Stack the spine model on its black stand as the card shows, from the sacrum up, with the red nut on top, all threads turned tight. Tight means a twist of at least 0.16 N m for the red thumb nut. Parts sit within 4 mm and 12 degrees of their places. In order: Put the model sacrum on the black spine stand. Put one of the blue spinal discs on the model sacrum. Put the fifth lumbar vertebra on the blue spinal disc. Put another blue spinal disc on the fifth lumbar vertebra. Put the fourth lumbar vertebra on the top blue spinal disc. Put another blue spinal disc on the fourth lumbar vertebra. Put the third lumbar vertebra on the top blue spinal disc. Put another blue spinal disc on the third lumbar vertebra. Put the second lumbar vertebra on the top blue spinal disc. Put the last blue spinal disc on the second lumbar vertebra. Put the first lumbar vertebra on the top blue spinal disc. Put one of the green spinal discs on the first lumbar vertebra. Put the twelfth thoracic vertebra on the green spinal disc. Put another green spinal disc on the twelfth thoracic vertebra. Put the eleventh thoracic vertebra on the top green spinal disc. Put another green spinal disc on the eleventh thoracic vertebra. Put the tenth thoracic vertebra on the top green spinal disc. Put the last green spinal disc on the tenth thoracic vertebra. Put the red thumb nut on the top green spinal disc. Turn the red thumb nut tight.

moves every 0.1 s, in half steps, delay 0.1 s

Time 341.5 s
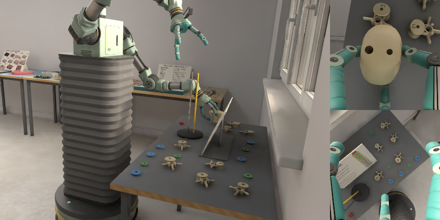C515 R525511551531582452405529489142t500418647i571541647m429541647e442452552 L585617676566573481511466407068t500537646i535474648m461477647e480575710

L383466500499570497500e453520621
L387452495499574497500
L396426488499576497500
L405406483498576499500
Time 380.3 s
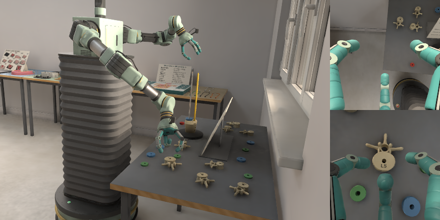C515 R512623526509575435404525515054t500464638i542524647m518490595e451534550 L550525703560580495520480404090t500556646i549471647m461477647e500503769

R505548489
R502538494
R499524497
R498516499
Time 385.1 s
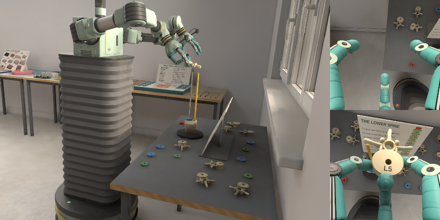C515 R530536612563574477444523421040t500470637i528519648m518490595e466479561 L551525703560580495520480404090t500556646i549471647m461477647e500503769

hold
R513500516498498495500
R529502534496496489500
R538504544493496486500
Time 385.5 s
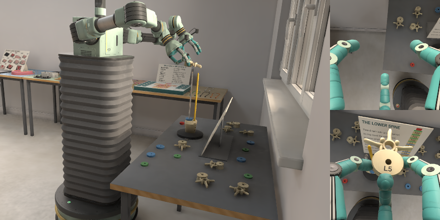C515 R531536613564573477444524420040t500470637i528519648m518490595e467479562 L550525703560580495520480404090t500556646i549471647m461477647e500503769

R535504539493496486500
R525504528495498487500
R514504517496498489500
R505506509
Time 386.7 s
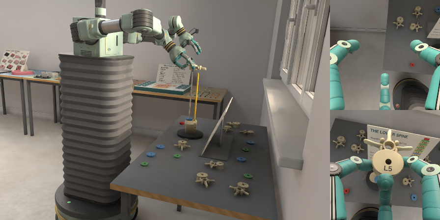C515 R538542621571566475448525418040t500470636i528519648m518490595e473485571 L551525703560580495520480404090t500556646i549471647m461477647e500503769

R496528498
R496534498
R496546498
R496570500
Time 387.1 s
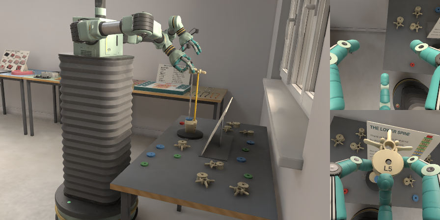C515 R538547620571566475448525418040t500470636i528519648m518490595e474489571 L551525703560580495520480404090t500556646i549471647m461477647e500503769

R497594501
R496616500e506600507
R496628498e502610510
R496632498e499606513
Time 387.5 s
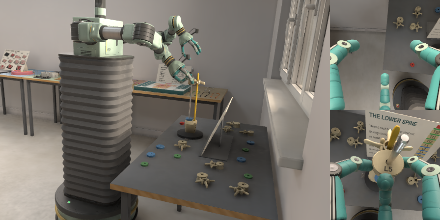C515 R538563621571566475448525418040t500470636i528519648m518490595e475500572 L550525703560580495520480404090t500556646i549471647m461477647e500503769

R496634498
R496632500
R496632500
R496624500
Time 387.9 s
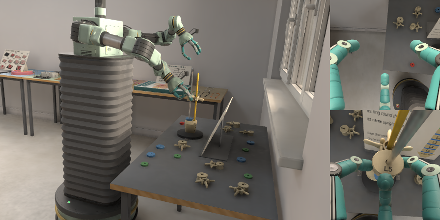C515 R538586621571566475448524418040t500470636i528519648m518490595e475517574 L551525703560580495520480404090t500556646i549471647m461477647e500503769

R496612500
R496586500
R496562500
R496538498
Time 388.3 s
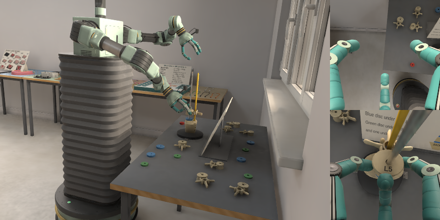C515 R538605621571566475448524418040t500470636i528519648m518490595e473530578 L551525703560580495520480404090t500556646i549471647m461477647e500503769

R496522500
R496510500
hold
hold
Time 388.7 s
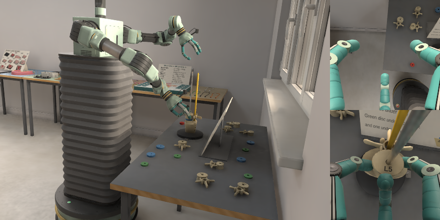C515 R538609621571566475448525418040t500470636i528519648m518490595e472534580 L551525703560580495520480404090t500556646i549471647m461477647e500503769

hold
Rt500493503i511505500
Rt500491503i511503499
Rt500489502i511501499
Rt500498501i508502499
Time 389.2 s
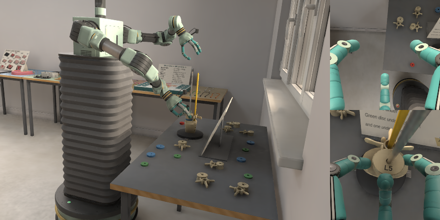C515 R538609621571566475448525418050t500464639i537522647m518490595e472534580 L550525703560580495520480404090t500556646i549471647m461477647e500503769

R499498497t500503500i502501499
Rt500505500i499501500
hold
Rt500502500
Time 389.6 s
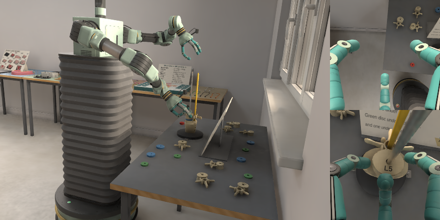C515 R538609621571566475448525418051t500465639i540523646m518490595e472534580 L551525703560580495520480404090t500556646i549471647m461477647e500503769

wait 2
R476492501
R454488500
R426482501
R414472493
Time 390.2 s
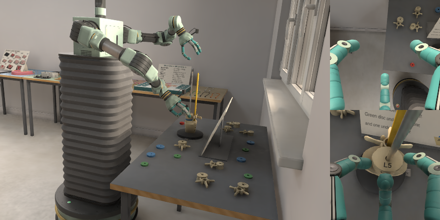C515 R536608621571566475449525418050t500466639i539522647m518490595e471534579 L551525703560580495520480404090t500556646i549471647m461477647e500503769

R418444467501502503500
R439414435502506505500
R462390405503508508500
R478380395502508510500
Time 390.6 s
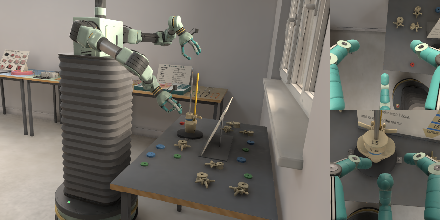C515 R523601617570567475448525418050t500466639i539522647m518490595e468532569 L550525703560580495520480404090t500556646i549471647m461477647e500503769

R483378388502508510500
R484378391502508510500
R479380391502510510500
R474380393504510511500
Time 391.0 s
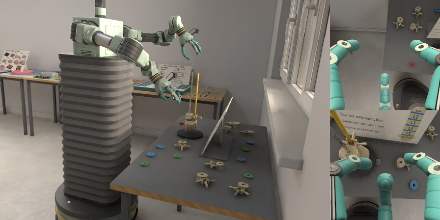C515 R519582599565571473443523421050t500466639i539522647m518490595e461514552 L551525703560580495520480404090t500556646i549471647m461477647e500503769

R467380394504510511500
R461380394505510509500
R455382396503512508500
R453382397504512506500
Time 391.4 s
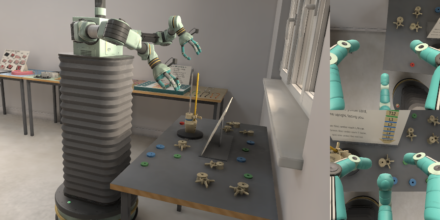C515 R514562581560575472437521425050t500466639i539522647m518490595e448497538 L550525703560580495520480404090t500556646i549471647m461477647e500503769

R450384398503512508500
R449384400504512506500
R451384401504512506500
R456390405504512506500
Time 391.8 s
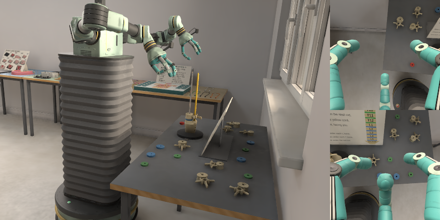C515 R506543564555578470432521430050t500466639i539522647m518490595e429485529 L550525703560580495520480404090t500556646i549471647m461477647e500503769

R465406420
R474428439
R484456465
R492478483500502500500
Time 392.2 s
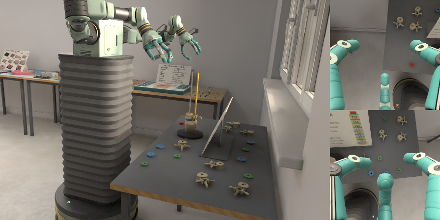C515 R500527550551580469428520434050t500466639i539522647m518490595e414480525 L550525703560580495520480404090t500556646i549471647m461477647e500503769

R497492497
hold
hold
hold
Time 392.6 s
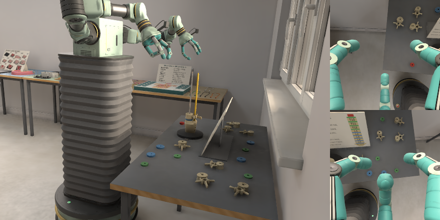C515 R499525547551580469427520434050t500466639i539522647m518490595e412479524 L550525703560580496520480404090t500556646i549471647m461477647e500503769

B501500497
B504501490
B508503478
B513505466
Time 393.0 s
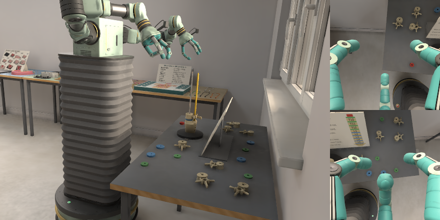C515 R498524547551580468427520435050t500466639i539522647m518490595e411479524 L551524701560580495519480404090t500556646i549471647m461477647e502503768

B517506455
B521507445
B524508435
B528509427
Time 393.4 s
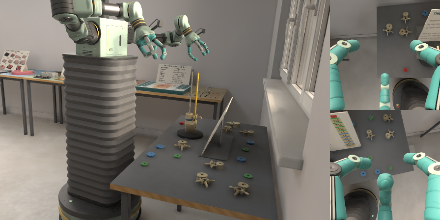C515 R491525536546580462420520444050t500466639i539522647m518490595e402479524 L561525683559580488508480402090t500556646i549471647m461477647e520503755

B530509422
B531509418
B532509415
B532510414
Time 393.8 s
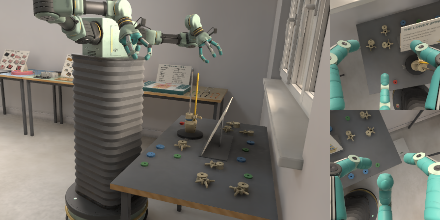C515 R474525519537580453410520462050t500466639i539522647m518490595e384479526 L573525648555580476487480403090t500556646i549471647m461477647e548503727

B532510416
B530509420
B529509425
B526508431
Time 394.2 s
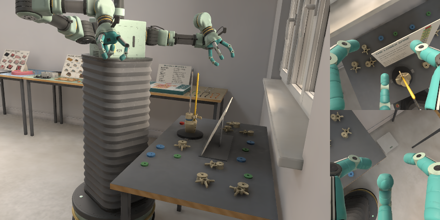C515 R451525505526580446403520484050t500466639i539522647m518490595e365479533 L578525608548580464465480409090t500556646i549471647m461477647e571503690

B523508439
B519506449
B515505459
B511503471
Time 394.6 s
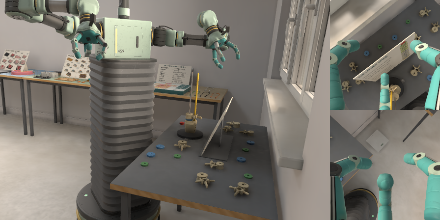C515 R432525498516580442402520501050t500466639i539522647m518490595e352479541 L575525577541580456449480416090t500556646i549471647m461477647e583503660

B506502483
hold
hold
hold
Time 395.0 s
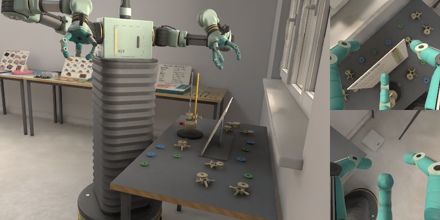C515 R425525497512580442402520507050t500466639i539522647m518490595e348479544 L572525567538580454444480419090t500556646i549471647m461477647e585503649

hold
hold
hold
hold
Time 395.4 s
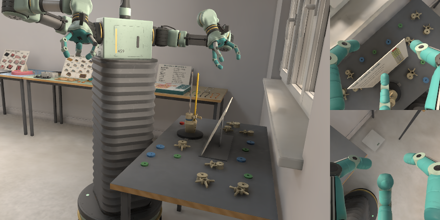C515 R425525497512580441402520507050t500466639i539522647m518490595e348479544 L572525568538580454444480419090t500556646i549471647m461477647e585503650

hold
hold
Lt500491500i493504500m507504500
Lt500487500i489507499m506504502
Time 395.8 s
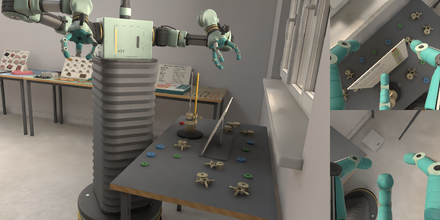C515 R425525497512580441402520507050t500466639i539522647m518490595e348479544 L572525567538580454445480419090t500556646i549471647m461477647e585503650

Li490506500m512507499
Li494504500m514509496
Lm514508496
Lm514508495
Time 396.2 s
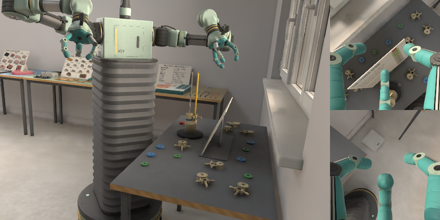C515 R425525497512580441402520507050t500466639i539522647m518490595e348479544 L572525567538580454445480419065t500544646i539478647m472484646e585503650

Lm514508494
Lm513508493
Lm513507492
Lm512507491
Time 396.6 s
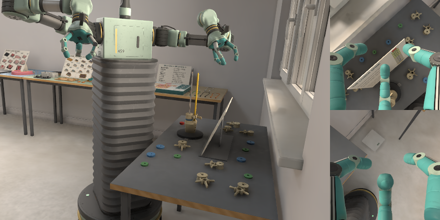C515 R425525497512580441402520507050t500466639i539522647m518490595e348479544 L572525568538580454445480419051t500543646i538478647m489494639e585503650

Lm512506491
Lm511506490
Lm510506489
Lm509506489
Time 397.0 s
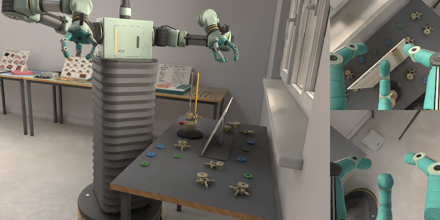C515 R425525497512580441402520507050t500466639i539522647m518490595e348479544 L572525567538580454445480419044t500543646i538478647m503501629e585503650

L501504494496498498500m509505488
L505516478491494496500m508505488
L516536463484488491500m507504488
L529554454478484486500t500499500m506503489
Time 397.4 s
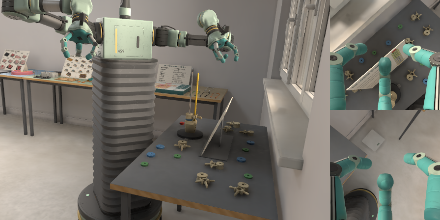C515 R425525497512580441402520507050t500466639i539522647m518490595e348479544 L573526566539579453445479419052t500543647i538478647m513508615e585504649

L547572457474486485500t500496498m503502490
L564588467472494484500t500498498m502501492
L581596484476504485500m500500494
L586598502480512487500t500499498m500500494
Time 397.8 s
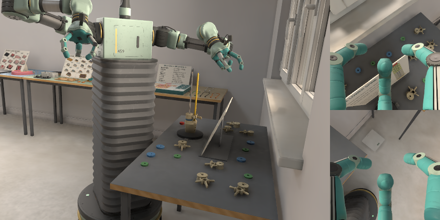C515 R425525497512580442402520507050t500466639i539522647m518490595e348479544 L580536558549569447450472418054t500540645i538478647m518511603e584515649

R500496504 L588594518485518489500m499500495
L583594529490522493500t500498499m499500496
L574584536493524495500t500497499
L560570537496522498500t500497498
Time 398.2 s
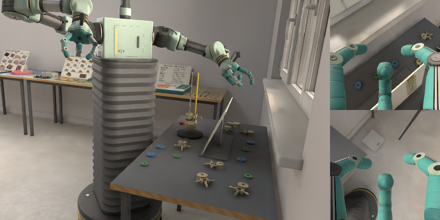C515 R425525497512580441402520507050t500466639i539522647m518490595e348479544 L594553559548561437442468425053t500539643i538478647m518511596e584523664

L547556533498518499500e501480548
L539550530500516500500t500498498e506460533
L535548530502516501500t500497498e509444519
L536546533502516501500t500497498e510436513
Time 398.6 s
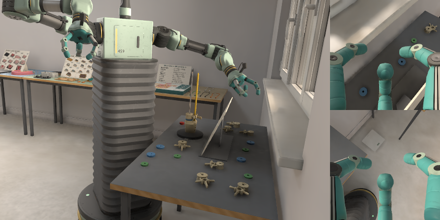C515 R425525497512580441402520507050t500466639i539522647m518490595e348479544 L603564564541560431433468433051t500536641i538478647m518511595e584520674

L534548536504514502500t500497498e508440506
L535550541504514502500e506448501
L536558548506516501500e505456498
L537568555508518501500e504466491
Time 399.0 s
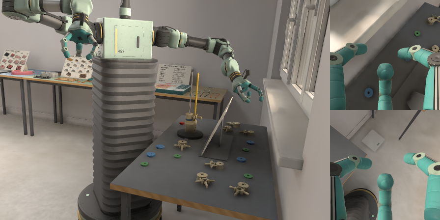C515 R425525497512580441402520507050t500466639i539522647m518490595e348479544 L609573569535561429428469438048t500532639i538478647m518511595e585510677

L540578565510520502500e501478492
L543590577513522501500e502490490
L543602588514526502500
L539610597517526501500
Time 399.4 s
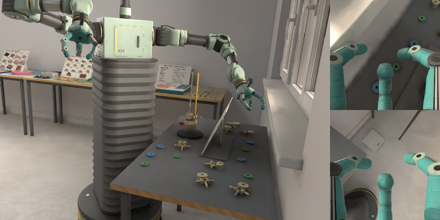C515 R425524497512580441402520507050t500466639i539522647m518490595e348479544 L616585579526565428422471445048t500532639i538478647m518511595e586505676

L534612599519524502500e496554500
L524612595517520501500e492570503
L517610588517516501500e488574503
L509596571515514500500e488568497
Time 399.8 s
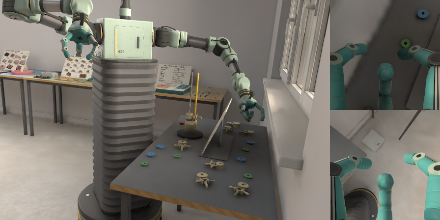C515 R425525497512580441402520507050t500466639i539522647m518490595e348480544 L622604594516571432415475454048t500532638i538478647m518511595e585512677

L503572545512510498500e488554493
L499550522
L499532508
hold
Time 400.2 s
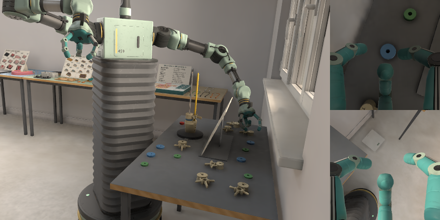C515 R425525497512580441402520507050t500466639i539522647m518490595e348479544 L623619604512576437412479458048t500532638i538478647m518511595e583522677

hold
L497498501
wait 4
L496496498
hold
